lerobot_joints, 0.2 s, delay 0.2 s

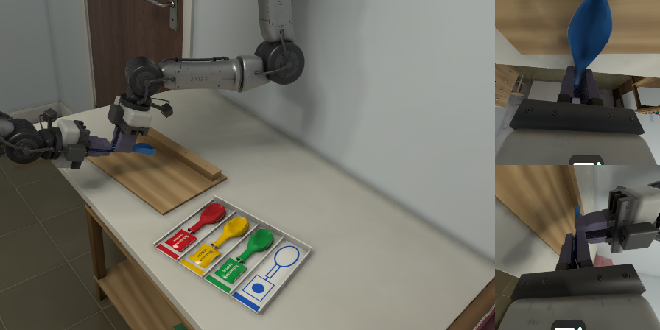R joints -15 55 -74 103 -6 23 93, 25 -146 895, 9 94 -34, 3 34 94, 6. L joints 18 9 -110 106 9 -73 15, 30 -102 889, -4 -33 -94, 100 -10 0, 15. Torso joints 575. Base. Camera 861 -503 1470, -59 58 -56, 64 76 11
{"right_j1.pos": -15.4, "right_j2.pos": 54.9, "right_j3.pos": -74.2, "right_j4.pos": 103.1, "right_j5.pos": -6.5, "right_j6.pos": 23.5, "right_j7.pos": 92.6, "right_grip.pos": 6, "left_j1.pos": 17.5, "left_j2.pos": 9.0, "left_j3.pos": -109.6, "left_j4.pos": 106.2, "left_j5.pos": 8.6, "left_j6.pos": -72.9, "left_j7.pos": 15.4, "left_grip.pos": 15, "t1.pos": 574.7, "forward.pos": 0.0, "left.pos": 0.0, "turn_left.pos": 0.0}

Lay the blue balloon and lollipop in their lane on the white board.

{"right_j1.pos": -15.6, "right_j2.pos": 55.4, "right_j3.pos": -74.0, "right_j4.pos": 103.5, "right_j5.pos": -6.3, "right_j6.pos": 23.4, "right_j7.pos": 92.4, "right_grip.pos": 0, "left_j1.pos": 17.5, "left_j2.pos": 8.8, "left_j3.pos": -109.6, "left_j4.pos": 106.3, "left_j5.pos": 8.6, "left_j6.pos": -72.9, "left_j7.pos": 15.5, "left_grip.pos": 0, "t1.pos": 574.7, "forward.pos": 0.0, "left.pos": 0.0, "turn_left.pos": 0.0}
